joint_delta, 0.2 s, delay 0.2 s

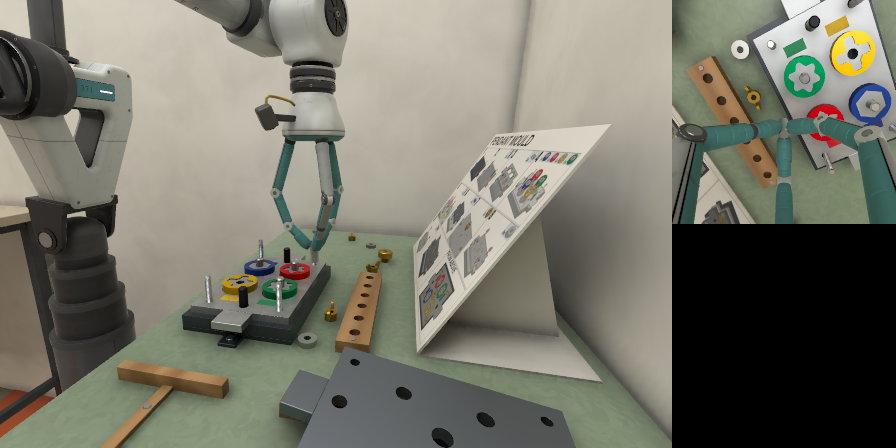R joints 114 40 -103 112 101 -83 -54, 578 -131 922, 1 0 -100, -55 83 0, 7, tips 0 -10 198, 8 5 198, -9 5 199. Torso joints 269. Base. Camera 700 -579 1066, -19 95 -24, 98 20 2

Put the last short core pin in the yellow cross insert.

R547610497693515492582493t500511496i485491494m516491493 T498 B500500500
